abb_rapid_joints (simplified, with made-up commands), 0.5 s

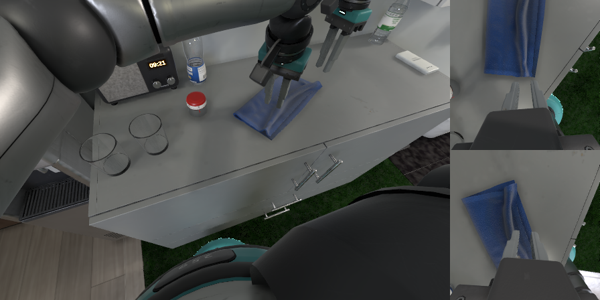R joints 110 62 -118 67 102 -86 86, 433 -445 998, -3 0 -100, -99 -10 3, 19. L joints 91 -17 -88 72 83 -82 40, 348 -242 999, 13 -17 -98, -77 -64 1, 19. Torso joints 263. Camera 75 -23 1298, 51 -18 -84, -33 -94 0
T_ROB_R: MoveAbsJ [110.1,62.5,-118.1,67.3,102.4,-86.3,86.0], v10, fine, tool0;
T_ROB_R: g_MoveTo 18.8;
T_ROB_L: MoveAbsJ [91.1,-17.4,-87.6,72.3,83.1,-82.5,40.2], v10, fine, tool0;
T_ROB_L: g_MoveTo 19.0;
Set_torso [263.0];

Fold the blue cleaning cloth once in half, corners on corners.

T_ROB_R: MoveAbsJ [98.0,53.4,-119.1,54.2,107.2,-75.8,79.1], v200, fine, tool0;
T_ROB_R: g_MoveTo 7.7;
T_ROB_L: MoveAbsJ [79.8,-15.0,-96.7,71.5,61.1,-53.4,37.7], v300, fine, tool0;
T_ROB_L: g_MoveTo 8.0;
